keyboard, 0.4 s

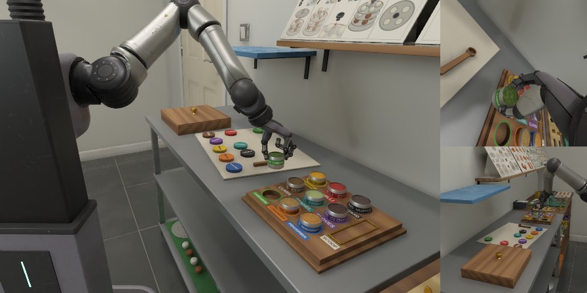R 156 318 707, 1 100 -5, 99 0 15, 40, tips 13 13 104, 20 65 105, 6 66 105, -9 36 47. Base. Camera 416, 0 38 92, 100 0 0

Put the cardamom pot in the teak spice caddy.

> a13 f28 s55 k3 e5 x15 thumb 0 -2 1 index 0 1 1 middle 0 1 1
